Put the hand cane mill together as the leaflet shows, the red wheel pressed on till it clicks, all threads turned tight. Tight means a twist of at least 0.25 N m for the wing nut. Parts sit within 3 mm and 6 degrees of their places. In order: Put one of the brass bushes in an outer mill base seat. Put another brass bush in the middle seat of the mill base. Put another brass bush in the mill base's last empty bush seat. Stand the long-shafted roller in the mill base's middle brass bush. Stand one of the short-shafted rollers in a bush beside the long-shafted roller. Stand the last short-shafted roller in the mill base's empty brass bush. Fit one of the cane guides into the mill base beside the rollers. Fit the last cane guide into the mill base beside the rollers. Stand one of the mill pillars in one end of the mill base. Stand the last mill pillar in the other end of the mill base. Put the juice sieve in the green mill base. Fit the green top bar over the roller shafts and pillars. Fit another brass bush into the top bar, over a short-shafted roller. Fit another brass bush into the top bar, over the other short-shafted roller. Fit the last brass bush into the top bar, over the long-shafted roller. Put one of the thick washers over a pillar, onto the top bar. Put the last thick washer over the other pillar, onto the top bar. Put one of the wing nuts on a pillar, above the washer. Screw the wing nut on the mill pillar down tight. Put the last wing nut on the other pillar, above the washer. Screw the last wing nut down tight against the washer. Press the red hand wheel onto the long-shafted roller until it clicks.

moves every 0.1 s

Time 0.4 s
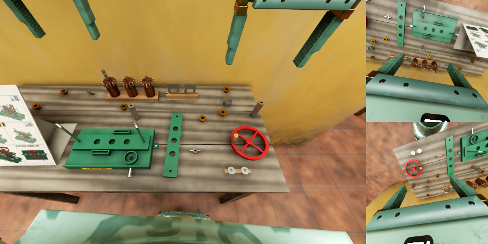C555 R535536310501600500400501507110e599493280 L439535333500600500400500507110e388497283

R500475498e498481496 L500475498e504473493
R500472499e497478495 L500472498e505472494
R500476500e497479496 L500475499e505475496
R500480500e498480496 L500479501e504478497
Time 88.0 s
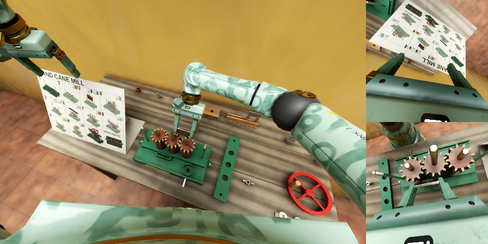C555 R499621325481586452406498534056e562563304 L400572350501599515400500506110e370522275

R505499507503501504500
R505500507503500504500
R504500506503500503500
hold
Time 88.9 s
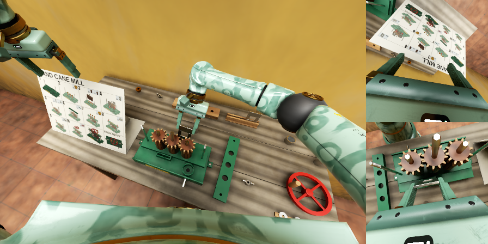C555 R501622328475587457407491535056e566564303 L400572350501599515400500506110e370522275

R500506500500500501500
R500506499
R501505499
R502504500
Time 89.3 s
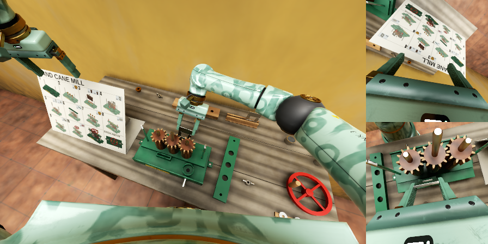C555 R501624328475586457407490535056e566565302 L400572350501599515400500506110e370522275

R502502501
R503501501
R503501500501500499500
R500501498505500495500
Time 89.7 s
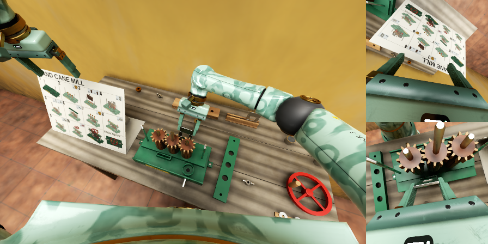C555 R502625329475587457407490535056e566566302 L400572350501599515400500506110e370522275

R497503496510500492500
R495504495510500492500
R496506495508500494500
R497509496506499497500
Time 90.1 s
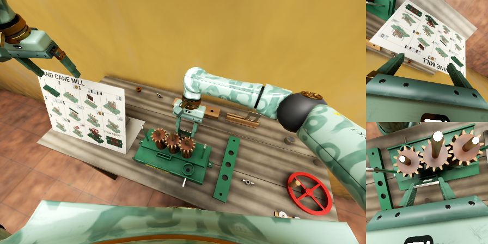C555 R501626327486594468406498534056e566563304 L400572350501599515400500506110e370522276

R497512496504499499500
R498514497
R499516497
R499517498
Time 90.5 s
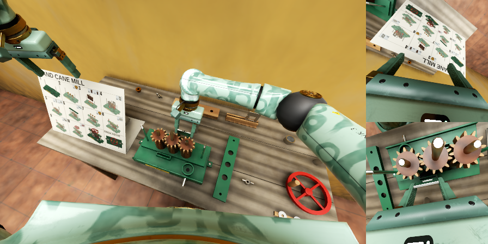C555 R500626327488595471406498533056e566563304 L400572350501599515400500506110e370522276

R499518498
hold
hold
hold
R500504499
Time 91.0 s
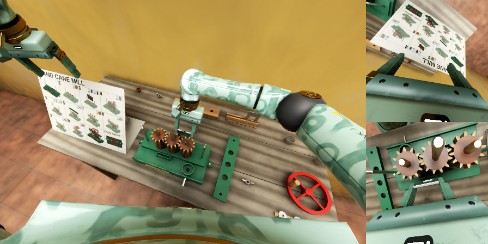C555 R500626327487595470406498533056e565563304 L400572350501599515400500506110e370522276

R501493499500500501500
R501489500
R501488499
R500493499
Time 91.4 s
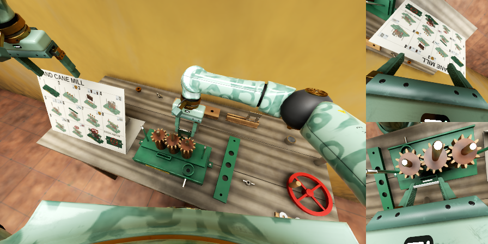C555 R500623326487595470406497533056e568561304 L400572350501599515400500506110e370522275

R500497500
hold
hold
hold
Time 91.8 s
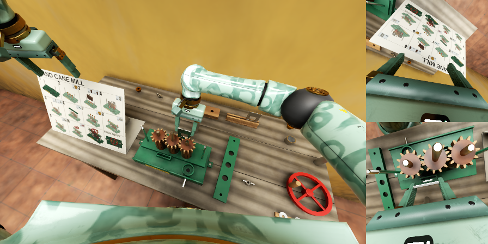C555 R500622326487595470406497533056e568561304 L400572350501599515400500506110e370522275

R501500501496500503500
R501502502491500506500
R501503503489500508500
R501503503490501508500
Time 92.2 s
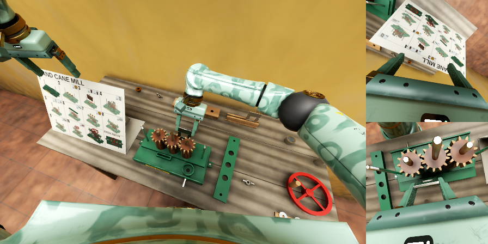C555 R501623327480590460406494534056e566563303 L400572350501599515400500506110e370522275

R501504501494500505500
R501504500498500502500
R501503500
R503502501
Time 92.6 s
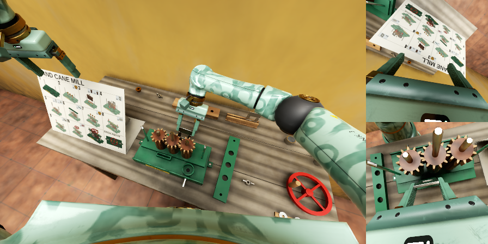C555 R501625328475586456407491535056e565565302 L400572350501599515400500506110e370522275

R503501501
R502501501501500498500
R499501498505500495500
R496502495509500492500
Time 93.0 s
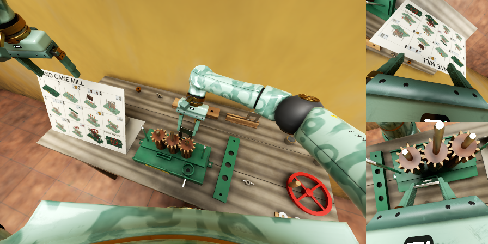C555 R502626328478588458406493534056e565565303 L400572350501599515400500506110e370522275

R495503493510500492500
R496505494508500494500
R497508495504500497500
R497511496502500499500
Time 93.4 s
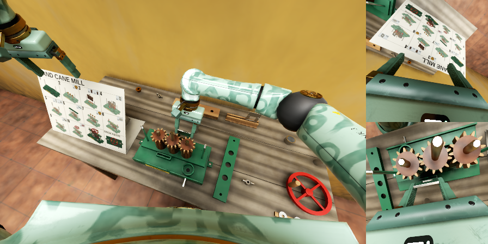C555 R500626327487594469406498534056e566563304 L400572350501599515400500506110e370522276

R498513497
R498515497
R499516497
hold
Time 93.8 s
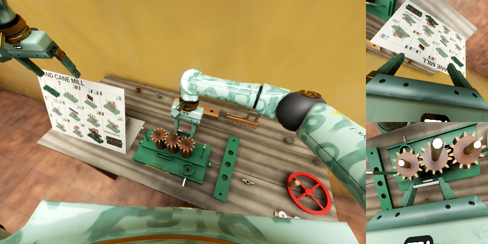C555 R499626327488595470406498534056e565563304 L400572350501599515400500506110e369522276

R499516497
hold
hold
R500504499
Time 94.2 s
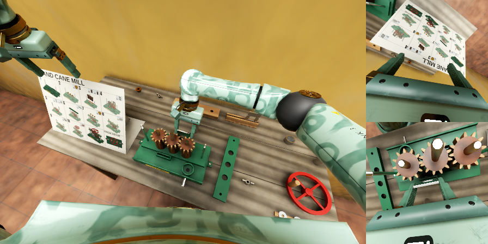C555 R500626327488595470406498534056e565563304 L400572350501599515400500506110e370522276

R500492499
R500488500
R501488500
R501493499
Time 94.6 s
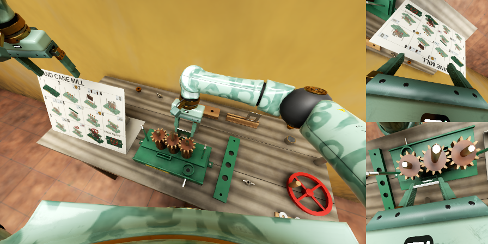C555 R500622326488595470406498534056e567561304 L400572350501599515400500506110e370522275

hold
R500498500
hold
hold
